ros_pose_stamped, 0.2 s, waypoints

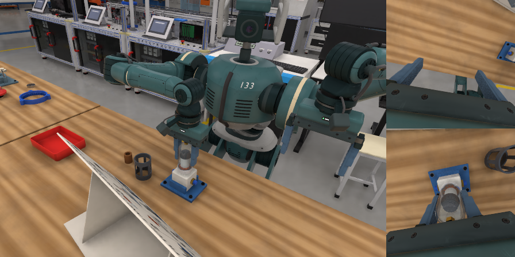R 378 9 111, 0 0 -100, 4 -100 0, 44. L 347 319 244, 0 0 -100, 0 -100 0, 110. Base. Camera 852 327 560, -72 -46 -52, -56 82 6
right_pose: {position: {x: 0.3783, y: 0.0087, z: 0.1109}, orientation: {x: -1.000, y: -0.018, z: -0.002, w: 0.001}}
right_gripper: {position: 0.0442}
left_pose: {position: {x: 0.3467, y: 0.3185, z: 0.2441}, orientation: {x: -1.000, y: -0.001, z: 0.000, w: 0.000}}
left_gripper: {position: 0.1100}
base: {forward: 0.0000, left: 0.0000, turn_left: 0.000}

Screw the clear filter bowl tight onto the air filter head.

right_pose: {position: {x: 0.3781, y: 0.0088, z: 0.1111}, orientation: {x: -0.987, y: 0.163, z: -0.002, w: 0.000}}
right_gripper: {position: 0.0347}
left_pose: {position: {x: 0.3467, y: 0.3184, z: 0.2442}, orientation: {x: -1.000, y: -0.001, z: 0.000, w: 0.000}}
base: {forward: 0.0000, left: 0.0001, turn_left: 0.000}
